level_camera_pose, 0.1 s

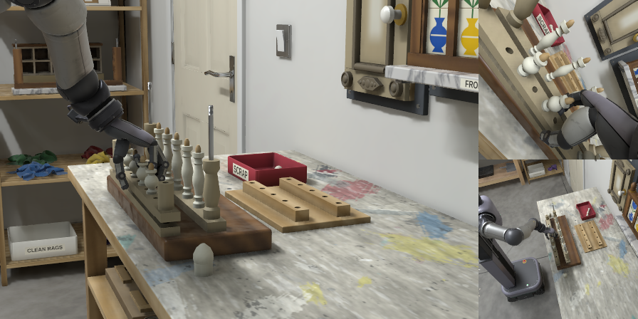R -174 294 1264, 6 98 -18, 94 0 33, 39, tips 13 13 104, 20 64 105, 5 65 105, -8 34 56. Base. Camera 364, 0 20 98, 100 0 0
R457574566506598482594500533039t500500500i500500500m500500500r500500500 B500500500

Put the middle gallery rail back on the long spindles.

R457574566506598482594500533028t500506500i500496500m500495500
